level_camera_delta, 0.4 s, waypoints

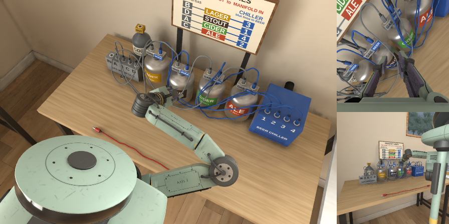R 40 932 669, 52 57 64, 35 54 -76, 28. Base. Camera 1950, 1 85 52, 100 -1 0

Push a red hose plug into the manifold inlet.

R357529469490506556500
